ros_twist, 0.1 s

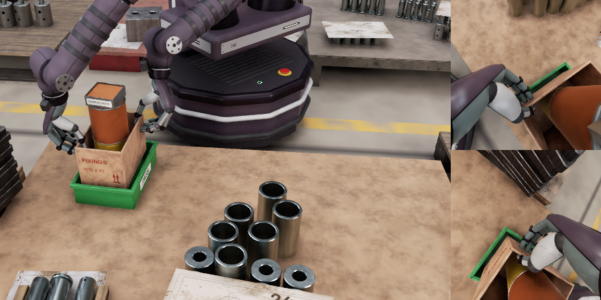R 200 -716 157, 41 43 -80, -64 -50 -59, 8, tips 15 30 139, 21 53 140, 4 54 139, -13 51 135, -27 52 121. L 214 -527 161, -29 -57 -77, -73 -39 56, 8, tips 15 -27 139, 21 -50 140, 3 -51 139, -12 -48 136, -28 -48 121. Camera 1351 -1186 969, -62 54 -57, 65 76 1

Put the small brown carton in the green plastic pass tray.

right_twist: {linear: {x: 0.001, y: -0.002, z: -0.091}, angular: {x: 0.00, y: 0.00, z: 0.00}}
right_gripper: {position: 0.000}
right_thumb: {thumb_x: 0.000, thumb_y: 0.000, thumb_z: 0.000}
right_index: {index_x: 0.000, index_y: 0.000, index_z: 0.000}
right_middle: {middle_x: 0.000, middle_y: 0.000, middle_z: 0.000}
right_ring: {ring_x: 0.000, ring_y: 0.000, ring_z: 0.000}
right_little: {little_x: 0.000, little_y: 0.000, little_z: 0.000}
left_twist: {linear: {x: 0.006, y: 0.005, z: -0.086}, angular: {x: 0.00, y: 0.00, z: 0.00}}
left_gripper: {position: 0.000}
left_thumb: {thumb_x: 0.000, thumb_y: 0.000, thumb_z: 0.000}
left_index: {index_x: 0.000, index_y: 0.000, index_z: 0.000}
left_middle: {middle_x: 0.000, middle_y: 0.000, middle_z: 0.000}
left_ring: {ring_x: 0.000, ring_y: 0.000, ring_z: 0.000}
left_little: {little_x: 0.000, little_y: 0.000, little_z: 0.000}
